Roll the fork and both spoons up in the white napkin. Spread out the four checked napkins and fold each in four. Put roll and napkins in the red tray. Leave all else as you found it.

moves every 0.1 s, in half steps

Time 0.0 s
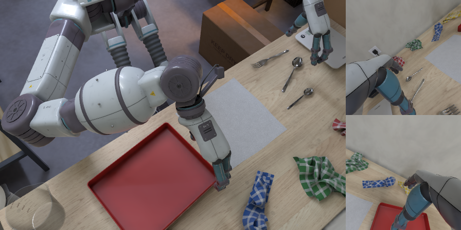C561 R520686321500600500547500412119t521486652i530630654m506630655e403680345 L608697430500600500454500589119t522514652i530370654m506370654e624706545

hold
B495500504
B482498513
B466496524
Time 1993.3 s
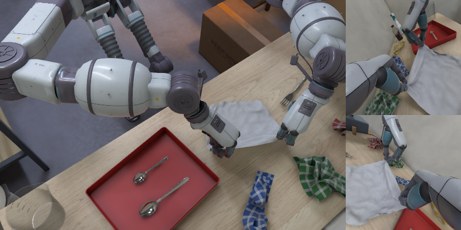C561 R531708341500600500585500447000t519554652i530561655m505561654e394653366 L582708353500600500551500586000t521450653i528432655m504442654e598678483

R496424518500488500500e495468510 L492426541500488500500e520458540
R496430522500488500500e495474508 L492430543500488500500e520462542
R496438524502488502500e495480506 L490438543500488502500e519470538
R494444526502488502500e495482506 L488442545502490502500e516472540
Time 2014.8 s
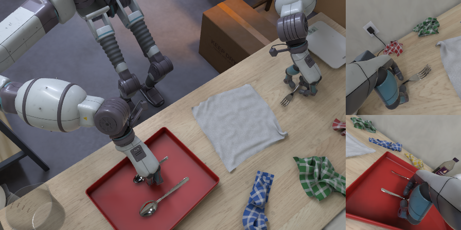C561 R477736328500600499558500419007t524539633i527578635m508554593e349676378 L613736411500600500426500567006t524461634i526423636m509446592e615679543

L500506500
hold
R500500500
hold
hold
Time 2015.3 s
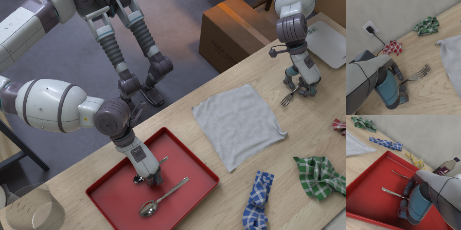C561 R477737328500600499558499419007t524539633i527578635m508554593e349677378 L613737411500600500426500567006t524461634i526423636m509446592e615680543

Rt500502500i500498500 Lt500497500i500502500
Rt500505500i500495500 Lt501494500i501505500
Li501505500
Rt500504500i501495500 Lt500496500i501505500
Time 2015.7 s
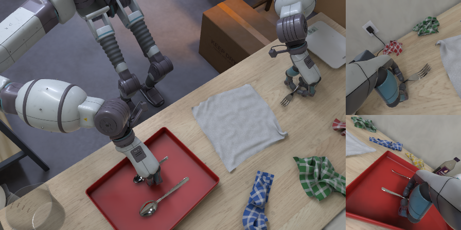C561 R477737328500600499558499419000t524543633i527573635m508554593e349677378 L613737411500600500426500567000t525456634i527427636m509446592e615680543

Rt500503500i501495500 Lt499497500i500505500
Ri501495500 Lt499497500i500505500
Rt500503500i500495500 Lt500496500i500505500
Rt500499500i499500500 Lt500500499i500501499
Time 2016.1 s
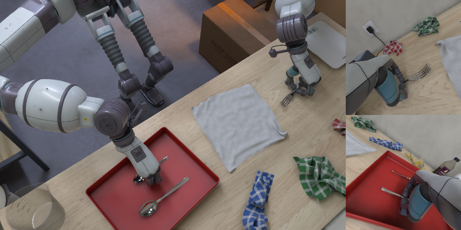C561 R477737328500600499558499419000t524545634i527568636m508554593e349677378 L613737411500600500426500567000t524453634i527431637m509446592e615680543

Rt500501499i500499499m500500499 Lt501498497i501503497m500500498
Rt501503498i501497498m500500496 Lm500501496
Rt501504498i501496498 Lt501496498i501504498
Rt500505498i500496498m500500496 Li500503499m500500496
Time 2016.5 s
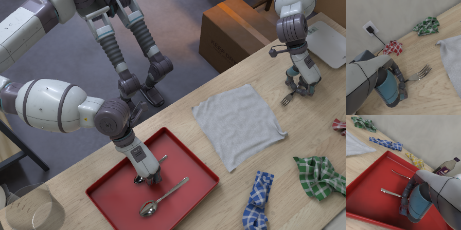C561 R477737328500600499558499419000t525546633i528568635m508554589e349677378 L613737411500600500426500567000t524453632i528432635m509447589e615680544

Ri500496498m500500496 Lt500497500m500500496
Rm500500496
Rm500500496 Lm500499497
Rm500500496
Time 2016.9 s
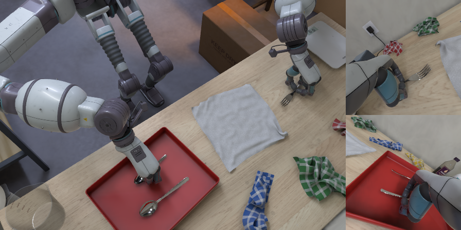C561 R477737328500600499558499419000t524546633i528567635m508554584e349677378 L613737411500600500426500567000t524453633i527432635m509446584e615680544

hold
Rm500500496
hold
hold
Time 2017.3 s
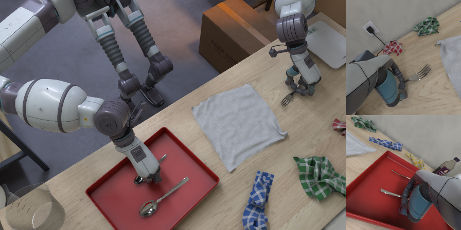C561 R477737328500600499558499419000t524546633i528567635m509554579e349677378 L613737411500600500426500567000t524453633i527432635m509445584e615680544

Rm500501498
hold
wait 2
R500496500e500490500 L502500500
R500492500 L502496500
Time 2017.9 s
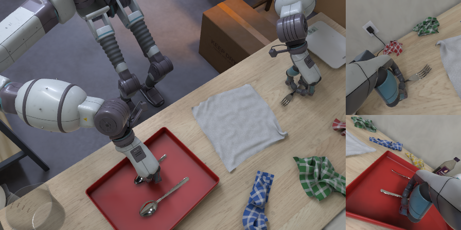C561 R477736328500600499558499419000t524546633i528567635m509555578e349676378 L613737411500600500426500567000t524453633i527432635m509445584e615680544

R500488500 L500490500
R500486500 L500486500
R500482500 L500484500
R500480500 L500484500
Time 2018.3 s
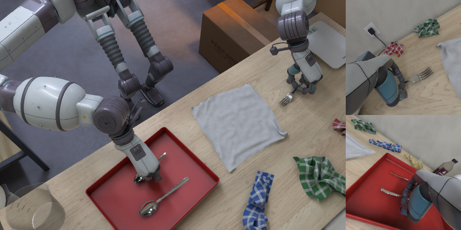C561 R477733328500600499558499419000t524546633i528567635m509555578e349675378 L613734411500600500426500567000t524452633i527432635m509445584e615679544

R500480500 L500482500
R500478500 L500482500
R502478500 L498482500500502500500t501497498i501504498m500500498
R504476502 L496480500500504500500t501496498m500500497
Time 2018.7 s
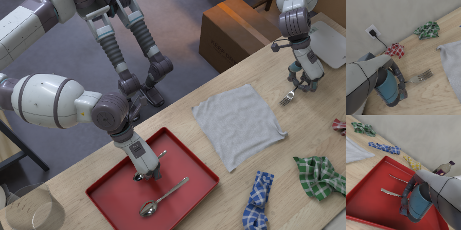C561 R477729328500600499558499419000t524546633i528567635m509555578e349674378 L613731411500600500426500567000t524452633i528433635m509445583e615678544

R509474507500504500500 L492478501500508500500
R515470511500506500500 L487476505500512500500m500499497e499482510
R521468516500508500500 L483476506500516500500e499482512
R521468516500508502500 L483476506500518500500e499488512
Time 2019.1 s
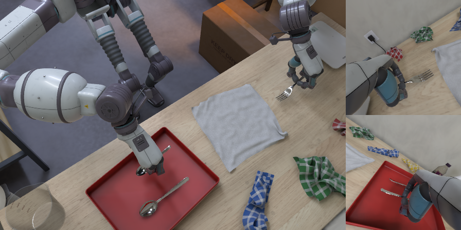C561 R480723330500600499555499417000t524546633i528567635m509555578e352672377 L610726411500600500432500573000t524453633i528433635m509444579e615675546

R519476514500508502500 L484482504500516500500e499496510
R517482512500506500500 L488486503500512500500e499500506
R507490507500504500500 L492492501e500498504
R502496502 L498498502500502502500e500500502
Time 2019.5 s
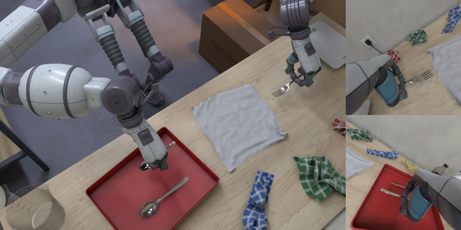C561 R483719333500600499551499414000t524546633i528567635m509555578e355670375 L608723412501600500438500579000t524453633i528433635m509444579e615675547

hold
hold
R513498509 L504498502500502500500
R526498521500502500500 L507498509
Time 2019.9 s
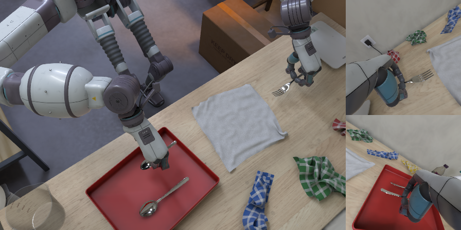C561 R485719334500600499551499414000t524546633i528567635m509555578e356670375 L608723413500600500439500579000t524453633i528433635m509444579e615675548

R541498530500504500500 L511498513500502500500
R549498535500506500500e548486480 L515498515500504500500
R556498541500506500500e554482479 L515496515500506500500
R560496544500506500500e562486478 L515496515500506500500
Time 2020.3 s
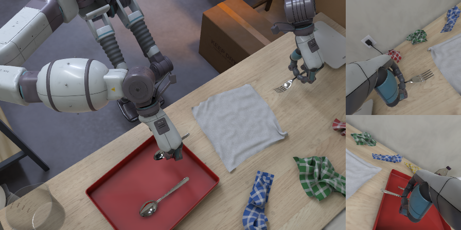C561 R494719340500600499548499412000t524546633i528567635m509555578e365668371 L610722415500600500441500581000t524453633i528433635m509444579e615675551

R562498548500506500500e568486478 L515494515500506500500
R564498548500506500500 L515496515
R566496548500506500500 L513496515500504502500
R562500546500506502500 L511500515500506502500
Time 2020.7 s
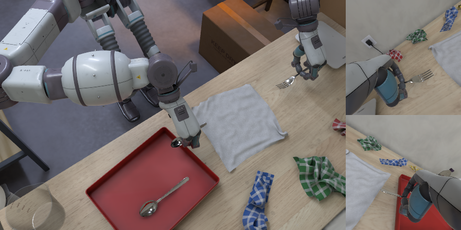C561 R509718351500600499543499410000t524546633i528567635m509555578e379665366 L614721419500600500445499583000t524453633i528433635m509444579e614675555

R560500544500506500500e570486486 L511496511
R558502544500506500500 L509496509500504500500
R558502544500506500500 L507496507
R562504544500504500500 L507500507500504500500
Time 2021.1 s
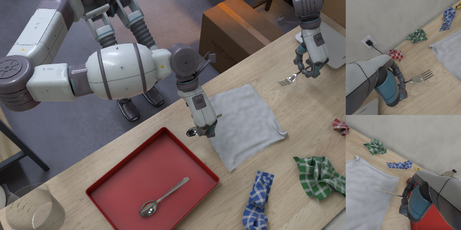C561 R520718360500600500540500408000t524546633i528567635m509555578e395664364 L615721421500600500447499585000t524453633i528433635m509444579e614675558

R564504544500504500500e583492496 L507498507
R564506546500506500500e581490498 L507498509500504500500
R564506548500506500500e584492502 L505498509500504500500e499498510
R564504546500506500500e582492504 L505496507498504500500
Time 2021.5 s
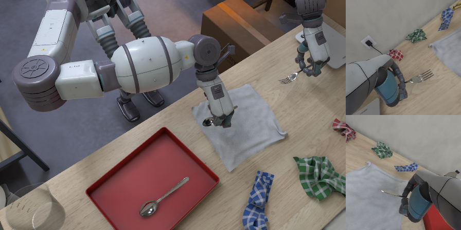C561 R535719370500600500536500407000t524546633i528567635m509555578e412662363 L617721422500600500449500586000t524453633i528433635m509444579e614676560

R560506544500506500500 L504496504
R556510541 L503502506500502500500
R553510537500504500500 L504500504
R547510533e559502510 L504500502500502500500
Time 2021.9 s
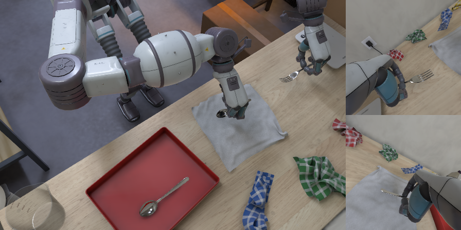C561 R547721378500600500532500405000t524546633i528567635m509555578e428662364 L618720423500600500451500587000t524453633i528433635m509444579e614675562

R540512528e551498511 L502500502500502500500
R532512525
R526520521500502498500
R521526516 L500500500
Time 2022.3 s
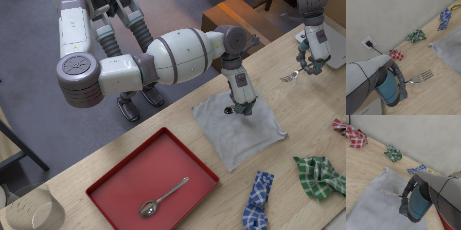C561 R554725383500600500531500405000t524546633i528567635m509555578e437663366 L618720424500600500451500587000t524453633i528433635m509444579e613675562

R517530512t502504498
R511530507
R506530505
R502526502e506510501
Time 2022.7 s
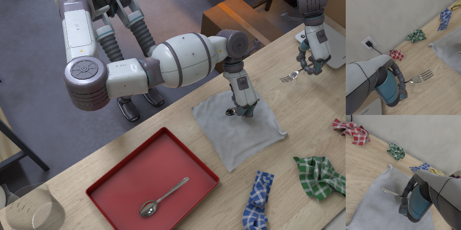C561 R556731385500600500531500405000t525546632i528567635m509555578e441667367 L618720424500600500451500587000t524453633i528433635m509444579e613675562

R500522500e502504500
R500522500
R500520500
R500518500
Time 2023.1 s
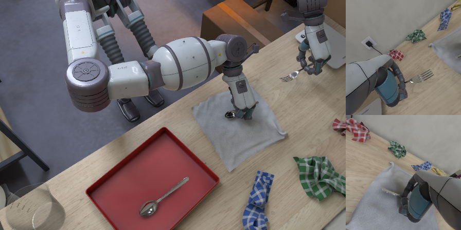C561 R556736385500600500531500405000t525546632i528567635m509555578e441669366 L618720424500600500451500587000t524453633i528433635m509444579e613675562

R500514500 Lt502495498i500503499
R500510500
hold
hold
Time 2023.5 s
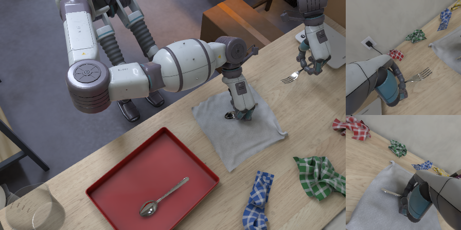C561 R556737385500600500531500405000t525546632i528567635m509555578e441670366 L618720424500600500451500587000t525452633i527433635m509444579e613675562

R500500500
hold
hold
Rt500503499i501497499m500500502
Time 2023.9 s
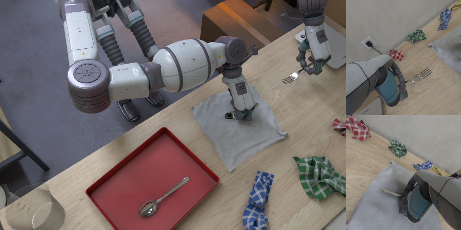C561 R556737385500600500531500405000t525546632i528567635m509555578e441670366 L618720424500600500451500587000t525452633i527433635m509444579e613675562

Rt500499500i500501500m500499507
Rt499496500i499506500m500499511 Lt501496498m500501502
Rt500495501i499508500m500501509
Rt500495501i499507500m500500508
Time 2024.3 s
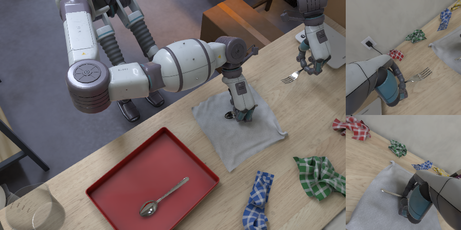C561 R556737385500600500531500405002t524542633i527574635m509555589e441670366 L618720424500600500451500587000t525452633i527433635m509445581e613675562

Rt500497500m500499504 Lm500500502
Rt500499500i500501500m500500502
Rm500500501
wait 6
R500490500t500498500i500501500
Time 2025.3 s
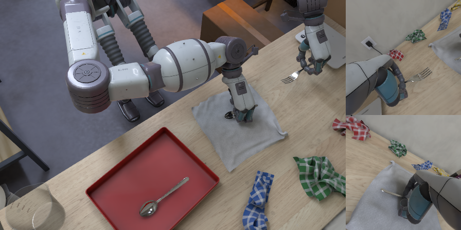C561 R556737385500600500531500405004t524540633i527576635m509554593e441670366 L618720424500600500451500587000t525452633i527433635m509445582e613675562

R500478500
R500466500
R500464500e500478502
R500464500e498474502
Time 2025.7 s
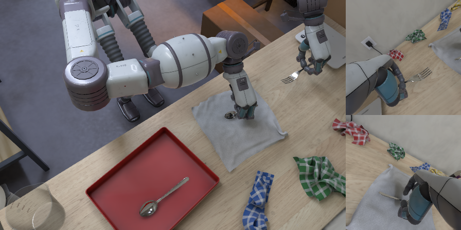C561 R556731385500600500531500405007t524539633i527577635m509554593e441667367 L618720424500600500451500587000t525452633i527433635m509445582e613675562

R498466500
R493470493500498502500
R485476485500496502500
R475476471500494500500
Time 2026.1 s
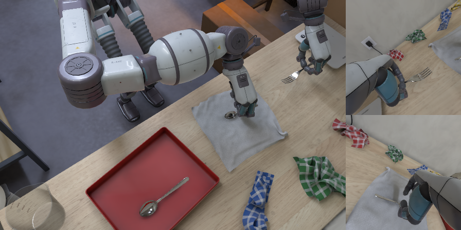C561 R554725383499600500533500406007t524539633i527577635m509554593e438664366 L618720424500600500451500587000t525452633i527433635m509445582e613675562

R464476458500494498500
R451478443500492500500e425488487
R444480434500490500500e417492488
R438480428500488500500e407498489
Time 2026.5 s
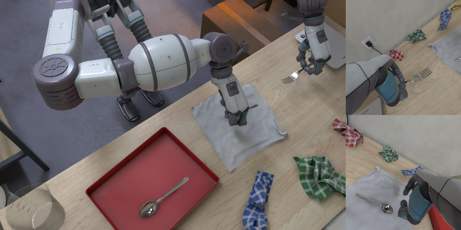C561 R545720372500600499538499408007t524539633i527577635m509554593e424662364 L618720424500600500451500587000t525452633i527433635m509445582e613675562

R435484426500488500500e402500493
R433486423500488500500e402504497 Le502500498
R433488423500488500500e408508499
R437498428502490500500e411512502
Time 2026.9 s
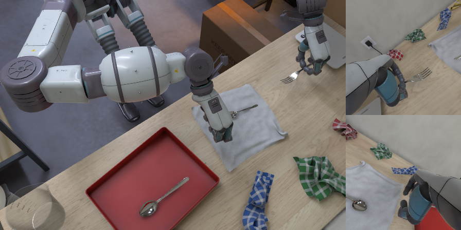C561 R529718355499600499547500412007t524539633i527577635m509554593e404664363 L618721424500600500451500587000t525452633i527433635m509445582e613675562

R444488430500490498500
R442500434500492500500
R442502432498492500500
R442504430498492498500e435512510
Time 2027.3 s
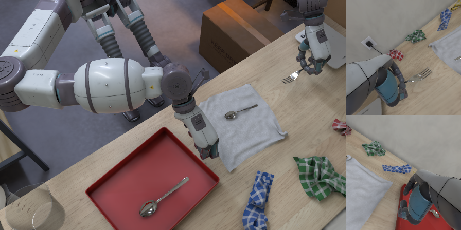C561 R519717342500600499552499415007t524539633i527577635m509554593e389666364 L618720424500600500451500587000t525452633i527433635m509445582e613674562

R440506428498492498500e437510512
R440506428498492498500e434514514 L500500500
R442502428496492496500e442510515
R442508430496492498500e444514515
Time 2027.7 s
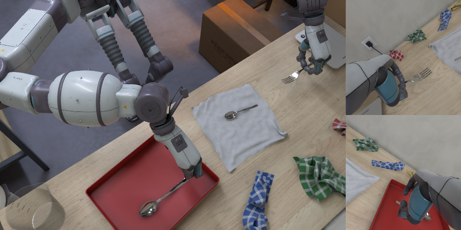C561 R505718326502600497558497419007t524539633i527577635m509554593e376668367 L618720424500600500451500587000t525452633i527433635m509445582e613675562

R446510435496494498500e453514514
R451510439496496498500e461512512
R455514446496496498500e463510513
R464512456496496498500
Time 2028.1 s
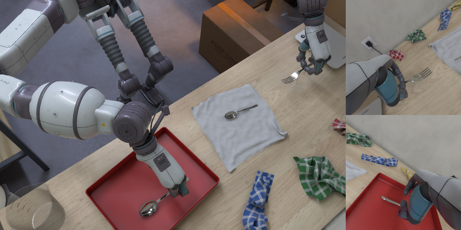C561 R494721313503600495561494421007t524539633i527577635m509554593e367670370 L618720423500600500451500587000t525452633i527433635m509445582e613675562

R469514465496498498500
R476522474
R480530478498500498500
R485534485498500498500
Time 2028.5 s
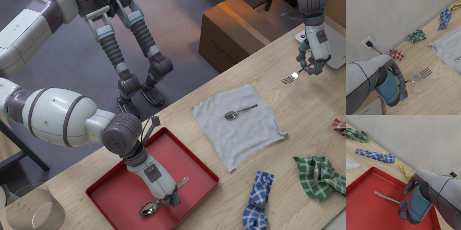C561 R490726308504600493561492422007t524539633i527577635m509554593e363673371 L618720424500600500451500587000t525452633i527433635m509445582e613675562

R491528489
R496516496
R498506498
hold
hold
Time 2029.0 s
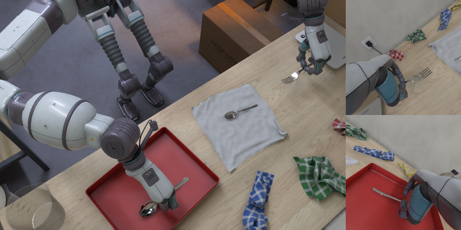C561 R489729307505600493561491422007t524539633i527577635m509554593e362675372 L618720424500600500451500587000t525452633i527433635m509445582e613675562

R500500500 L485498493
R500502500 L467498485
R500504500 L452498477
R500504498 L444498473500498500500
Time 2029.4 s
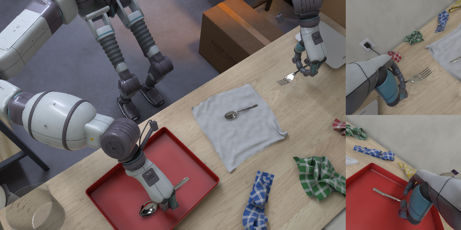C561 R489729307505600493561491421007t524539633i527577635m509554593e362675372 L614720422500600500451500587000t525452633i527433635m509445582e614675559

R500504498 L437498470
R500504500 L429498467500498500500
R500506500 L427498465e503488448
R500506500500498500500 L425498463502498500500
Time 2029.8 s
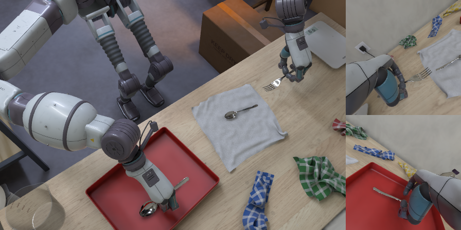C561 R489730306505600493561491421007t524539633i527577635m509554593e362675372 L598720414500600500450500586000t525452633i527433635m509445582e615674550

R498506498 L427498463
R498506498 L429500465500498500500
R500506500 L435500466
L437500466e497490445
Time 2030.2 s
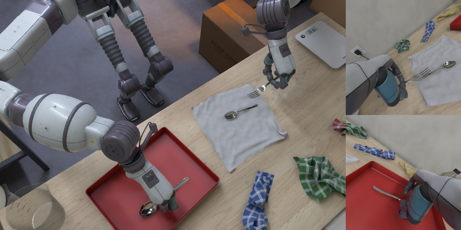C561 R489731306505600493562492422007t524539633i527577635m509554593e362676372 L583720407500600500449500586000t525452633i527433635m509445582e615673537

R500504500 L435504466
R500506500 L433504464
R500508500 L433506464
R500506500 L435508464e490496437
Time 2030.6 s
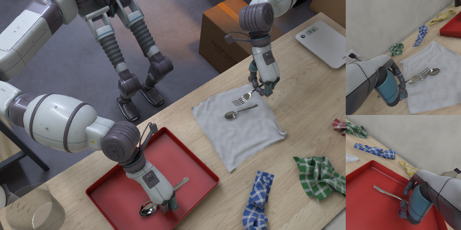C561 R489732306505600493562492422007t524539633i527577635m509554593e362676372 L569721400500600500449500586000t525452633i527433635m509445582e613673524

R500506500 L439510466e488494439
R500506500 L445510469e487500443
R500506500 L454510474e488502453
R500506500 L462512478e490504461
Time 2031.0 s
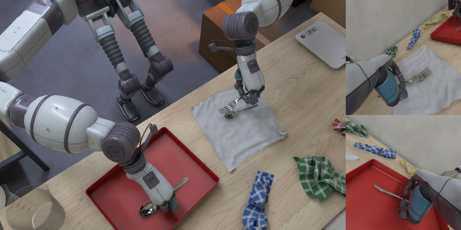C561 R489734306505600493562492422007t524539633i527577635m509554593e362677372 L558723393500600500449500586000t525452633i527433635m509445582e610672512

R500506500 L469518483e493506471
R500510500 L477524486
R500512500 L483526488
R500510500 L489524493
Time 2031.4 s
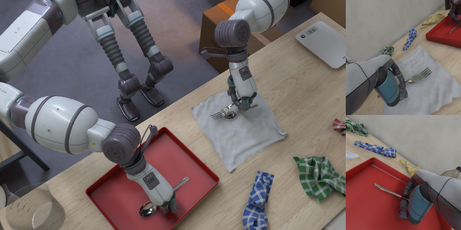C561 R489736306505600493562491422007t524539633i527577635m509554593e362677371 L552727390500600500449500586000t525452633i527433635m509445582e609674506

L494516497
hold
hold
R500500500
Lt500497498m500500501
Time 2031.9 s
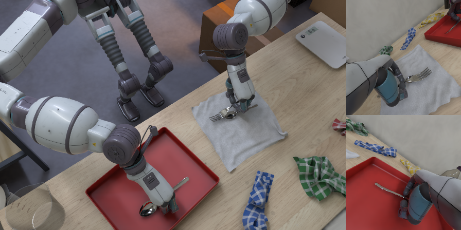C561 R489736306505600493562491422007t524539633i527577635m509554593e362677372 L552729390500600500449500586000t525452633i527433635m509445582e609675506

hold
Rt500503500i500498500
Rt500506500i500495500
Lt500495497m500500499
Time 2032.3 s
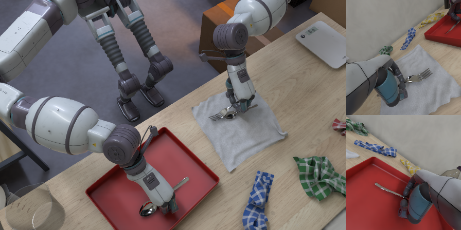C561 R489736306505600493562491422003t524541633i527575635m509554593e362678371 L552729390500600500449500586000t524452633i528433635m509445583e609675506

Rt500504500i500495500 Li501504498m500500497
Rt500503500i501495500
Rt500503500i501495500
Rt500503500i501495500 Lt501495497m500499498
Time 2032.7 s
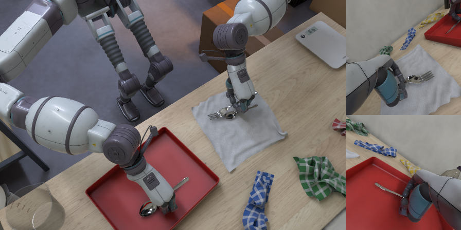C561 R489736306505600493562491422000t524546634i527569636m509554593e362678371 L552729390500600500449500586000t524452633i528433635m509445580e609675506

Rt500500499i500499499m500500499
Rt500502498i500497498m500500497
Rt501505496i501495496m500499496
Rt501505497m500500496
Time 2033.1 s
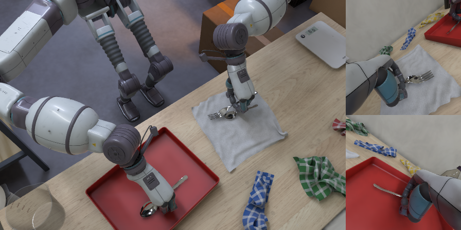C561 R489736306505600493562491422000t524546633i527568635m509554590e362678371 L552729390500600500449500586000t524452633i528433635m509444579e609675506

Rt501506498i501495498m500500496
Rm500500496
Rm500500496
Ri501495498m500500496
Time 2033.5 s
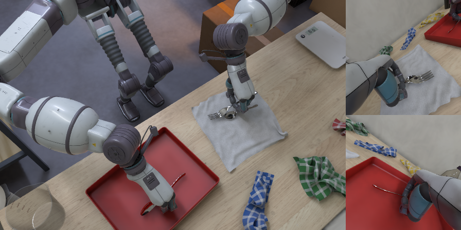C561 R489736306505600493562491422000t524549632i528567635m509554585e362678371 L552729390500600500449500586000t524452633i528433635m509444579e609675506

Rt501504499m500500496
Rm500500496 L496502500
L494506499
Rm500501498 L494508499
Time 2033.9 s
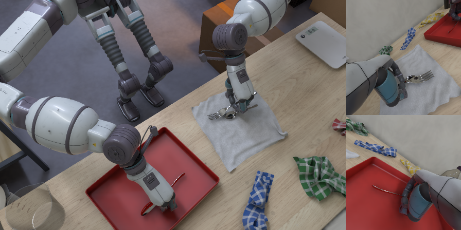C561 R489736306505600493562491422000t524549632i528566635m509554580e362678371 L551730390500600500449500586000t524452633i528433635m509444579e608676505

L494510499
L494510499
L496510500
L498510500
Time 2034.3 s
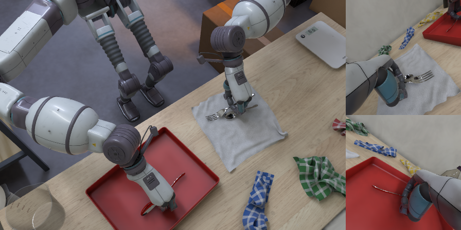C561 R489736306505600493562491422000t524549632i528566635m509555579e362678371 L550732389500600500449500586000t524452633i528433635m509444579e608677504

L498512500
L500512498
L500510498
L500510500
